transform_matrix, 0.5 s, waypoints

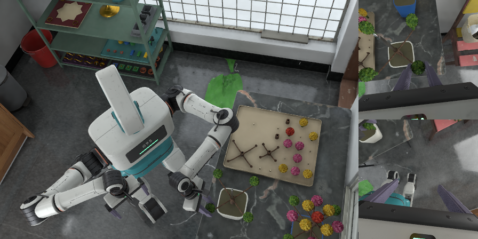R 300 -200 329, 0 0 -100, 0 -100 0, 128. L 489 34 203, 35 20 -92, 57 -82 4, 40. Base. Camera 865 -186 1671, -47 23 -85, 63 76 -14
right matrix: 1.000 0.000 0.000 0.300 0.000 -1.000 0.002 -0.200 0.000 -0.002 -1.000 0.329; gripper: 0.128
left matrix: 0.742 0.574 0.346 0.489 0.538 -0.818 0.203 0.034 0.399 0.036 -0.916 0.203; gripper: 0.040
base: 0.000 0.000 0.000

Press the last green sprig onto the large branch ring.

right matrix: 1.000 0.000 0.000 0.300 0.000 -1.000 0.001 -0.199 0.000 -0.001 -1.000 0.329
left matrix: 0.739 0.573 0.355 0.489 0.526 -0.820 0.227 0.033 0.421 0.019 -0.907 0.199; gripper: 0.051
